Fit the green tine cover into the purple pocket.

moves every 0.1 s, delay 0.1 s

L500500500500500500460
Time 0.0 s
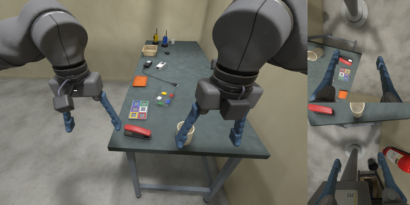C539 R535574302500600500600500504124e614535299 L458580319500600500400500496124e378535305

L501502504500495500460
L503506511499488500460
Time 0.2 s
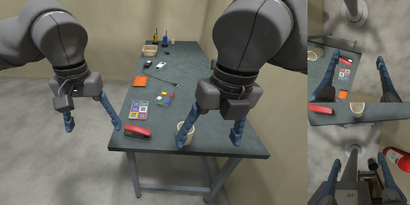C539 R535574302500600500600500504124e614535299 L458580319500600500400500496124e378535305

L506514524498475500460
L509522537497462499460
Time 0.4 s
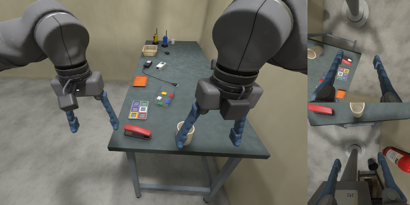C539 R535574302500600500600500504124e614535299 L459580321500600500401500490089e379535305

L511528547497450499460
L513531553497444498475
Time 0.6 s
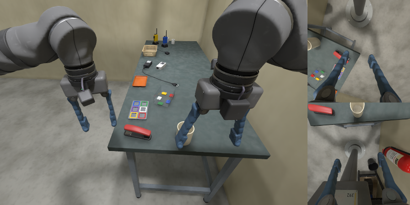C539 R535574302500600500600500504124e614535299 L461585328501600497407500463044e381539309

L514533556498440498500
L514534558498439497500
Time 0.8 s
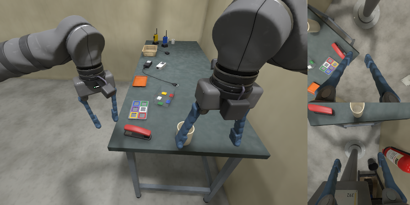C539 R535574302500600500600500504124e614535299 L462588334502600496418500442041e383541310

L514534558499439497500
L514534558499439496500
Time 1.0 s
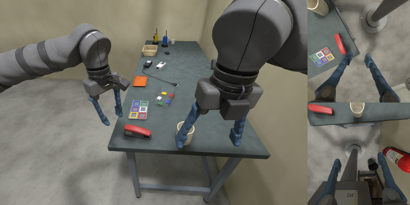C539 R535574302500600500600500504124e614535299 L465595346506600496448499415041e387547315

L514534559500439496500e518535515
L514533559501439496500e520536514
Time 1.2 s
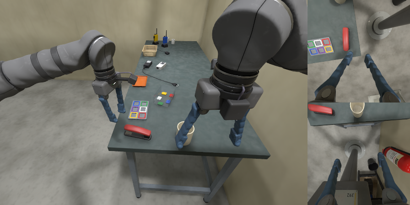C539 R535574302500600500600500504124e614535299 L467599352508600497470499405041e388549316

L514533559502439496500
L514533560502439496500
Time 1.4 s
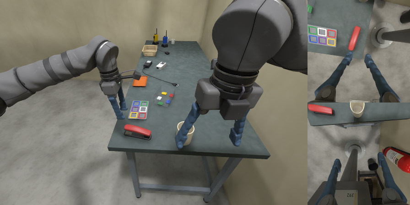C539 R535574302500600500600500504124e614535299 L469604361510599499502499400041e392555318

L513534560503439496500
L513534560504439496500
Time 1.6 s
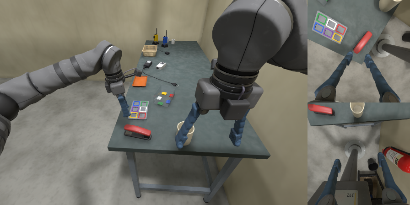C539 R535574302500600500600500504124e614535299 L471609370512599503534499406041e395560321

L513534559505438497500
L513535559505438497500
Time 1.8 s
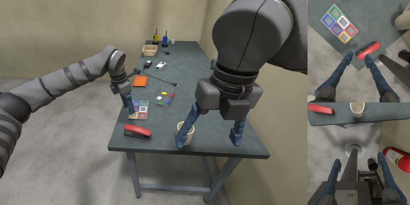C539 R535574302500600500600500504124e614535299 L473614380511599508562499422041e400564323

L512540555505442498500e539522513
L511546549505449499500e538517512
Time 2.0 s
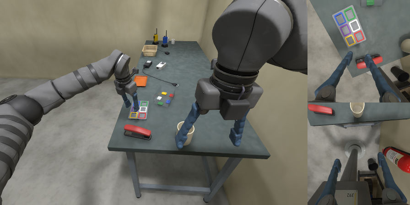C539 R535574302500600500600500504124e614535299 L476621391508599514588499453041e409570326

L508548539504460499500e533515508
L506546528504471500500e525512506
